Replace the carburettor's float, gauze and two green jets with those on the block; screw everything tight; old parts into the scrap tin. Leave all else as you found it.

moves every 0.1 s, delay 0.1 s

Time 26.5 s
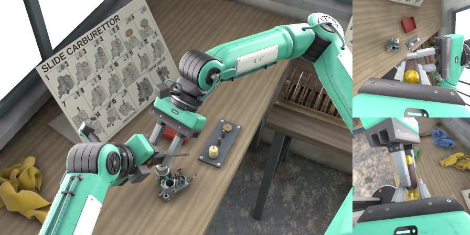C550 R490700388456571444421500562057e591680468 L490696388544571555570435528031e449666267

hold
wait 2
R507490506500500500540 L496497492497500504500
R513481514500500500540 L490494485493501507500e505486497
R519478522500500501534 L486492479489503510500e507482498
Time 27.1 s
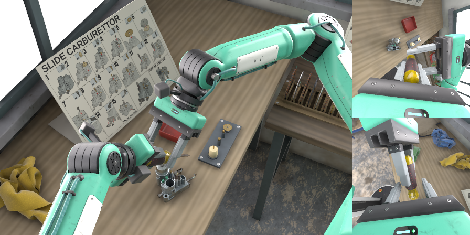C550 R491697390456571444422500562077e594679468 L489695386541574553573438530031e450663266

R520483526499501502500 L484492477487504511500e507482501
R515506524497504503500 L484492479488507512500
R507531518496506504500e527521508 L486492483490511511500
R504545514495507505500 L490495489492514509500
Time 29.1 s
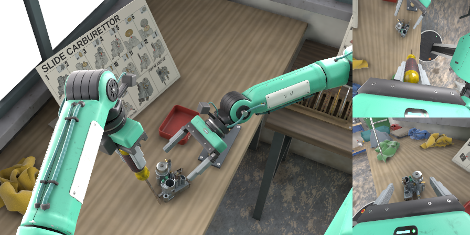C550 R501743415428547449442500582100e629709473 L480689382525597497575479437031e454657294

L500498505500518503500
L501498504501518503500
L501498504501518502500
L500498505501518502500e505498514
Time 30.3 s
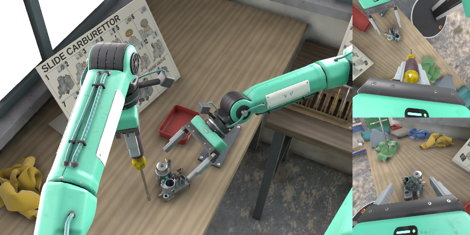C550 R501743415428547449442500582100e629709473 L480688390509599486503486401031e461651307

L500498506503518500500e506493505
L501498505503519500500e504498506
L501498505502519500500e502503508
L500498506502518500500e501505508
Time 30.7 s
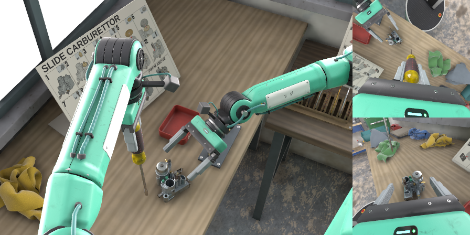C550 R501743415428547449442500582100e629709473 L480688393506599488475490404031e463650309

L500498506503518500500e500505507
L500498505503519500500e500505506
L501498505503519500500e500505507
L501498506502518500500e500505507
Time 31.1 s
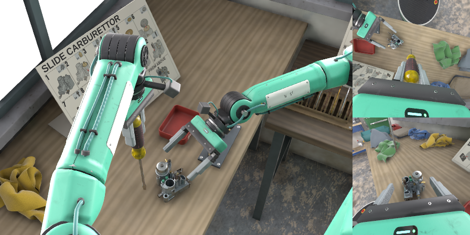C550 R501743415428547449442500582100e629709473 L480688397503600490449493414031e463651312

L501498506502518500500e500505507
L501498505503518499500e500505506
L501498505503518499500e500505505
L500498506503519500500e500505506
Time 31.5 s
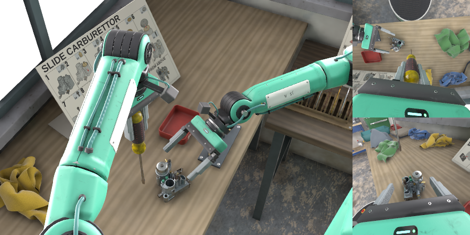C550 R501743415428547449442500582100e629709473 L480687400501600494428496431031e463653314

L500498506503519500500e500505507
L501498506502518500500e501505507
L501498506503518500500e501504507
L501498505503518500500
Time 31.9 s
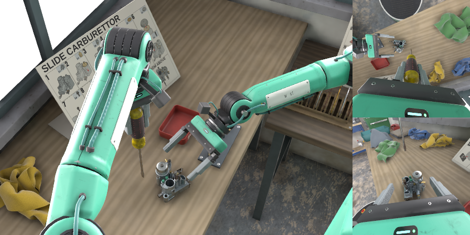C550 R501743415428547449442500582100e628709473 L480687403500600497411498454031e463654316

L501498504502517500500
L501498504502513500500
L501498503502509500500
L501499500501505500500
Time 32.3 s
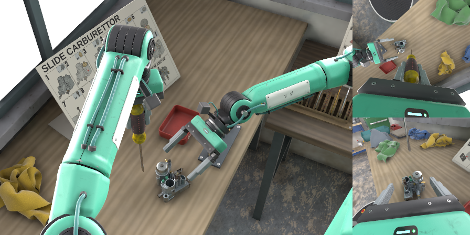C550 R501743415428547449442500582100e629709473 L480686406499600500403500475031e463656317

hold
hold
hold
L500498499
hold
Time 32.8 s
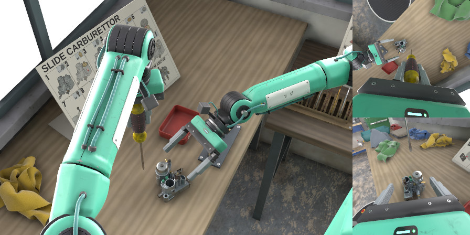C550 R501743415428547449442500582100e629709473 L480686406500600501402500478031e463656317

R499499498
L500499498
hold
hold
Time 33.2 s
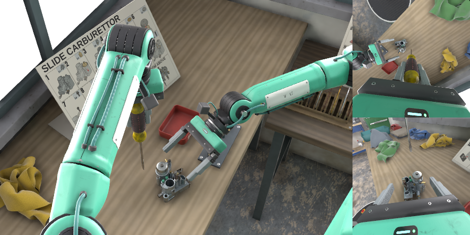C550 R500743415428547449442500582100e628709473 L480686406499600501402500478031e463656317

hold
R494511494
R488523490
R487527490
R488524491
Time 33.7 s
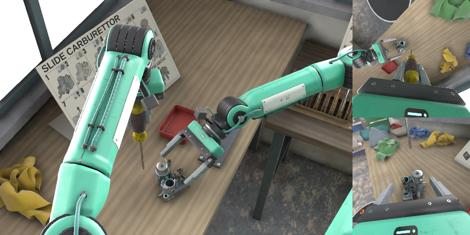C550 R497750412428547449442500582100e623712473 L480686406499600501402500478031e463656317

R491520492
R493515493
R494511494
R495508495
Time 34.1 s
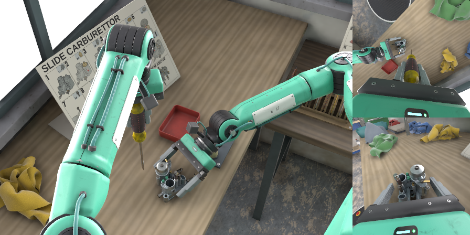C550 R493758410428547449442500582100e618716472 L480686406499600501402500478031e463656317

R497504496
hold
hold
hold
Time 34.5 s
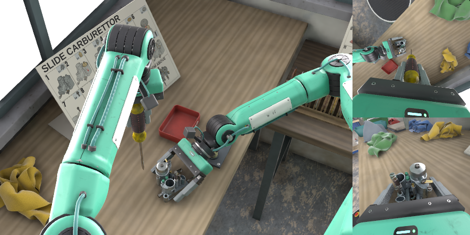C550 R492760409428547449442500582100e616716472 L480686406499600501402500478031e463656317

R500499499500500500460
R500499499500500500460
R500499498500500500460
R501499498500500500490
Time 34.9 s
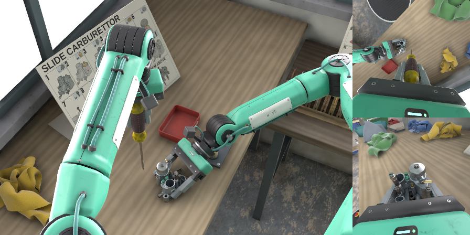C550 R492760409428547449443500582075e616717472 L480686406499600501402500478031e463656317

R501499498500500500490
R500499498500500500490
hold
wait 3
R500500499
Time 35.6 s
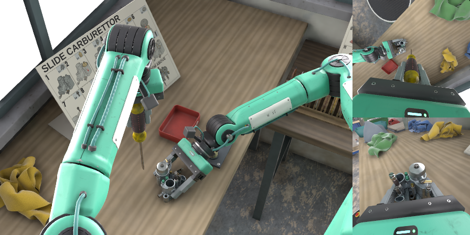C550 R492760409428547449442500582075e617717472 L480686406499600501402500478031e463656317

hold
R500501499
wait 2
L500496498
L501493499
